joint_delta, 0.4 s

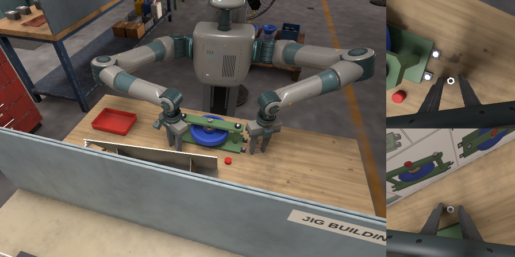R joints 98 35 -96 108 -84 87 -71, 573 -150 12, 0 0 -100, -60 -80 0, 40. L joints 115 40 -118 116 102 -72 92, 536 206 12, 0 0 -100, -39 92 1, 40. Torso joints 574. Base. Camera 1251 55 813, -70 -13 -70, -17 99 -1

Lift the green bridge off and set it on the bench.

R531511516508534526501505 L539505518494545469420506 B500500500
